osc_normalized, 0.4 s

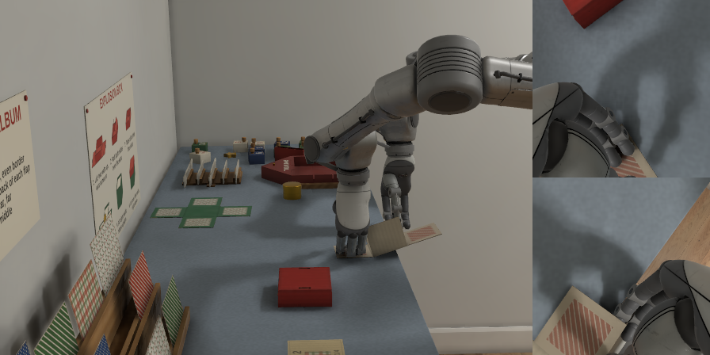R 492 -137 33, -2 71 -71, 2 -71 -71, 21, tips 15 32 134, 25 70 136, 6 69 135, -11 70 131. L 616 -37 25, 2 -63 -77, 3 -77 64, 19, tips 16 -32 134, 25 -69 135, 6 -65 134, -11 -70 131. Base. Camera 737 1537 591, 2 -97 -26, -100 -2 -3

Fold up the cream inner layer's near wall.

[0.246, 0.124, 0.187, 0.000, 0.000, 0.000, 0.59, 0.000, 0.000, 0.000, 0.000, -0.008, -0.002, 0.000, 0.000, 0.000, 0.000, 0.000, 0.000, 0.000, 0.000, 0.000, 0.000, 0.000, 0.000, 0.49, 0.000, 0.000, 0.000, 0.000, 0.000, 0.000, -0.004, -0.022, 0.003, 0.000, 0.000, 0.000, 0.000, 0.000, 0.000]
